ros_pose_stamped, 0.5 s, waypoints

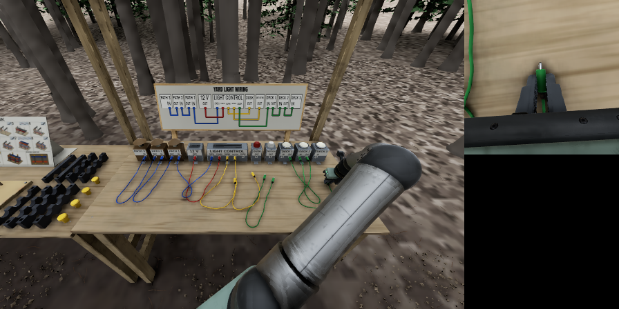R 224 -631 16, 30 -22 -93, -59 -81 0, 11. Head -33 39. Camera 5 104 665, 65 -42 -63, -54 -84 0
pose: {position: {x: 0.2243, y: -0.6306, z: 0.0159}, orientation: {x: 0.933, y: -0.303, z: 0.183, w: 0.061}}
gripper: {position: 0.0114}
head: {pan: -0.572, tilt: 0.678}

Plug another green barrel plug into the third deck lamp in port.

pose: {position: {x: 0.2732, y: -0.6610, z: 0.0504}, orientation: {x: 0.937, y: -0.292, z: 0.184, w: 0.059}}
gripper: {position: 0.0004}
head: {pan: -0.574, tilt: 0.678}
